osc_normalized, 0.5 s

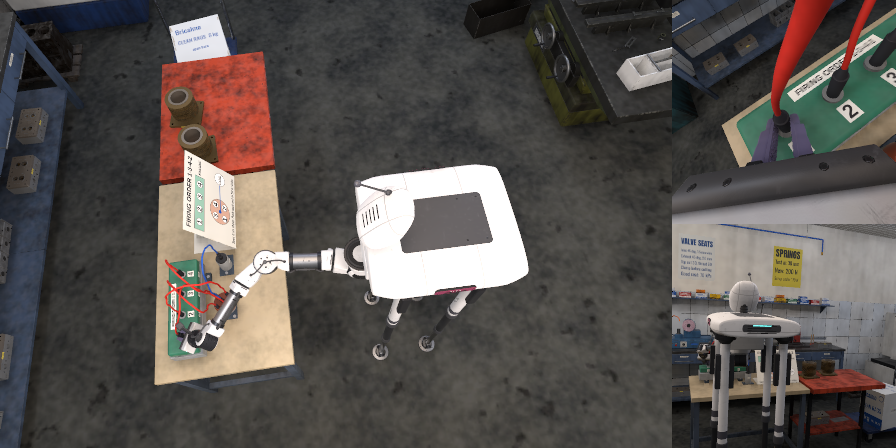R 995 139 161, 67 -30 -68, -41 -91 0, 18. Base. Camera 352 579 2018, -2 -42 -91, -99 12 -3

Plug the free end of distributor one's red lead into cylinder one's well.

[0.004, -0.004, 0.073, -0.004, 0.000, 0.002, 0.40, 0.000, 0.000, 0.000]
